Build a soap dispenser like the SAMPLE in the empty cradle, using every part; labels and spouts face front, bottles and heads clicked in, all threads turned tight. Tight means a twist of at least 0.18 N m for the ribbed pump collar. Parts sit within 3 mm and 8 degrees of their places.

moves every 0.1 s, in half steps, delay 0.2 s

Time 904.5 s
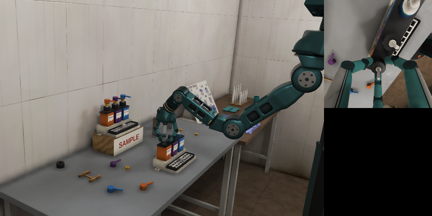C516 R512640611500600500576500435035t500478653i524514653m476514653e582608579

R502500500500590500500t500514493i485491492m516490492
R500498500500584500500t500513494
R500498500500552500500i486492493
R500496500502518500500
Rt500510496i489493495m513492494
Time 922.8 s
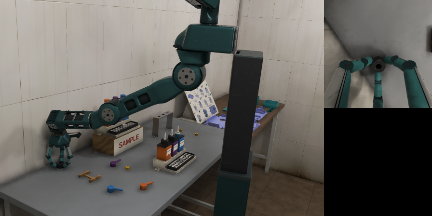C516 R394668594500600500511500401034t500476653i522513653m478513653e457593558

Rt500507496i491495495m510494495
Rt500511494i486492492m515491492
Ri485492493
hold
hold
R506490506
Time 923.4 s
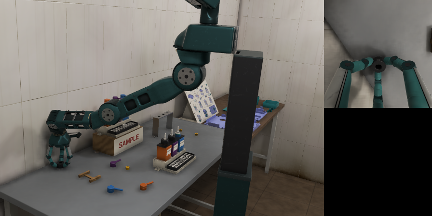C516 R394668594500600500511500401030t500478652i521512652m480512653e457593558

R515476515
R532462534500498500500
R552452551500496500500
R567448565500496500500
R573448572500496500500
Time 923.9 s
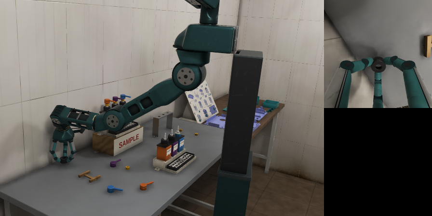C516 R399662599500600500512500401030t500478652i521512652m480512653e462600559

R573450574
R567454567500498498500
R552466551
R534478534
R515490517
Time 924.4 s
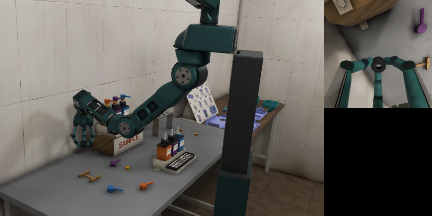C516 R417649617500600500515500401030t500478652i521512652m480512653e474609567

R504496504
hold
hold
hold
B494500500
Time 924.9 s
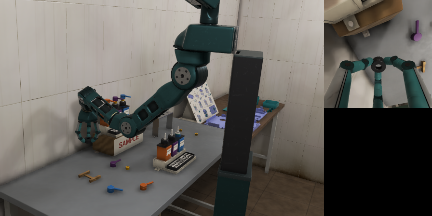C516 R420647620500600500515500401030t500478652i521512652m480512653e476610569

B483500500
B471500499
R508494498500498502500 B460500499
B450500499
R506496498500500502500 B442500499
